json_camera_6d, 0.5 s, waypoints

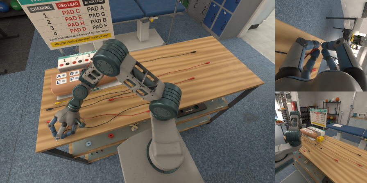R -397 218 644, -51 84 15, -82 -42 -39, 14, tips 0 -19 157, 14 0 155, 0 14 155, -18 0 156. Base. Head -18 56. Camera 1527, 0 -56 -83
{"arm": {"position": [-0.397, 0.218, 0.644], "rotation": [0.267, 0.328, -0.906, -0.816, -0.424, -0.393], "gripper": 0.014, "thumb": [0.000, -0.019, 0.157], "index": [0.014, 0.000, 0.155], "middle": [0.000, 0.014, 0.155], "ring": [-0.018, 0.000, 0.156]}, "base": [0.000, 0.000, 0.000], "head": [-0.316, 0.975]}

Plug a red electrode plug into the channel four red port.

{"arm": {"position": [-0.392, 0.161, 0.592], "rotation": [0.307, 0.460, -0.833, -0.772, -0.392, -0.501], "gripper": 0.011, "thumb": [0.000, -0.017, 0.156], "index": [0.015, 0.000, 0.155], "middle": [0.000, 0.013, 0.155], "ring": [-0.014, 0.000, 0.154]}, "base": [0.000, 0.000, 0.000], "head": [-0.314, 0.974]}
